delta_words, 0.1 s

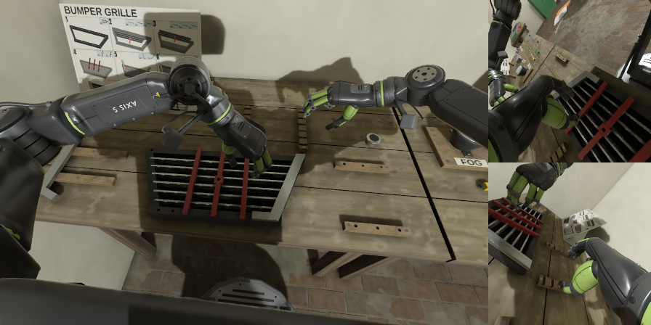R 198 431 438, -40 91 13, -87 -42 26, 56, tips 15 11 124, 23 82 125, 6 82 125, -10 40 66, -22 39 60. L 1 431 289, 0 100 9, -92 -4 38, 38, tips 15 -20 125, 24 -73 126, 6 -73 125, -10 -41 66, -22 -39 60. Base. Head 6 55. Camera 544, 0 82 57, 100 0 0

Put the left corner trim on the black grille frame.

R right 0t500500500i500500500m500500500r500500500l500500500 L left 55 down 3 away 8 ccw 1 tipleft 1 close 1t500500500i500499500m500500500r500500500l500501500 B500500500
